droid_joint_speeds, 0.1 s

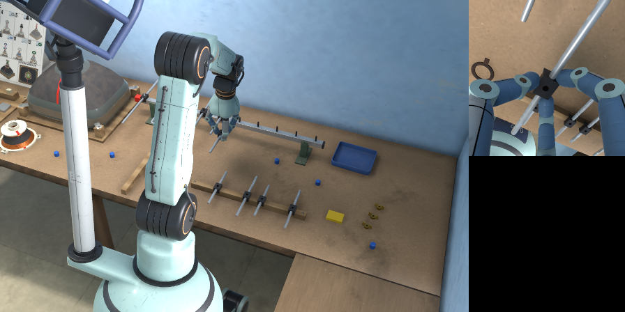R joints -4 4 114 4 50 90, 397 42 859, 0 7 -100, 1 -100 -7, 23, tips 0 -17 146, 18 9 146, -18 10 146. Torso joints 110. Base. Camera -751 -471 1915, 68 28 -68, 38 -92 0

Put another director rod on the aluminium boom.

[0.05, 0.60, -0.95, 0.02, 0.35, -0.04, 0.95, 0.000, 0.000, 0.000, 0.000, 0.000, 0.000, 0.000, 0.000, 0.000, 0.000, 0.000, 0.000, 0.00]
